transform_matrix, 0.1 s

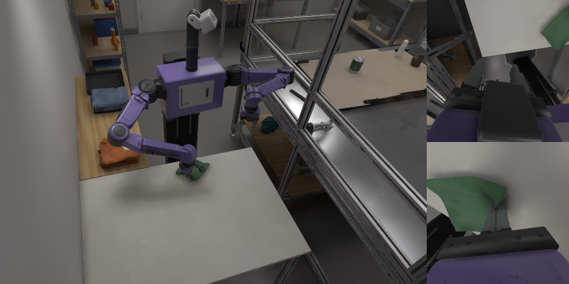R 374 -130 16, -11 10 -99, 72 -68 -15, 5. L 352 206 250, 0 0 -100, -43 -90 0, 59. Base. Camera 1357 -528 1329, -63 34 -70, 41 91 7
right matrix: 0.689 0.716 -0.112 0.374 0.725 -0.682 0.100 -0.130 -0.004 -0.150 -0.989 0.016; gripper: 0.005
left matrix: 0.904 -0.428 0.004 0.352 -0.428 -0.904 0.000 0.206 0.003 -0.002 -1.000 0.250; gripper: 0.059
base: 0.000 0.000 0.000

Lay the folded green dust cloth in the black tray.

right matrix: 0.689 0.716 -0.111 0.375 0.725 -0.682 0.101 -0.130 -0.004 -0.150 -0.989 0.029; gripper: 0.000
left matrix: 0.904 -0.428 0.004 0.352 -0.428 -0.904 0.000 0.206 0.004 -0.002 -1.000 0.250
